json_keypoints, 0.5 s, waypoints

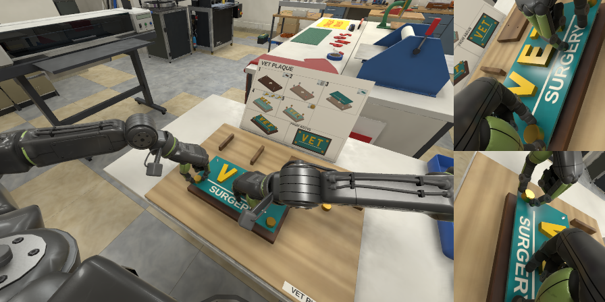R 350 93 71, 1 0 -100, 48 88 1, 19, tips 15 23 124, 15 71 125, 6 44 75, -10 40 66, -21 39 60. L 375 253 74, 0 0 -100, -65 76 0, 10, tips 16 -29 124, 17 -62 126, 7 -44 70, -10 -42 63, -22 -41 56. Base. Camera 94 33 529, 65 29 -70, 40 -92 0
{"right": {"points": [349.0, 92.3, 191.5, 340.4, 75.3, 71.4, 359.3, 109.7, 71.6], "thumb": [15.2, 23.1, 124.4], "index": [15.2, 71.1, 125.4], "middle": [6.4, 43.6, 74.5], "ring": [-9.6, 40.1, 66.4], "little": [-21.2, 38.9, 59.6]}, "left": {"points": [374.9, 252.8, 194.3, 365.8, 264.3, 74.2, 385.0, 241.8, 74.3], "thumb": [15.8, -28.6, 124.3], "index": [16.6, -62.3, 125.7], "middle": [6.9, -44.3, 69.6], "ring": [-9.6, -42.0, 62.7], "little": [-21.5, -40.5, 56.1]}, "base": [0.0, 0.0, 0.000]}

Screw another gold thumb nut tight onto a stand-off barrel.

{"right": {"points": [348.2, 90.6, 177.3, 339.7, 74.5, 57.2, 358.0, 107.3, 57.4], "thumb": [20.8, 24.9, 124.5], "index": [14.0, 73.6, 125.3], "middle": [6.3, 43.6, 74.6], "ring": [-9.8, 40.3, 65.6], "little": [-21.5, 38.8, 59.1]}, "left": {"points": [376.2, 254.0, 193.7, 370.4, 261.5, 73.7, 383.6, 246.5, 73.8], "thumb": [8.7, -44.8, 121.7], "index": [24.3, -48.3, 122.5], "middle": [6.9, -44.3, 68.9], "ring": [-9.7, -42.0, 61.9], "little": [-20.8, -40.6, 55.3]}, "base": [0.2, 0.0, 0.001]}
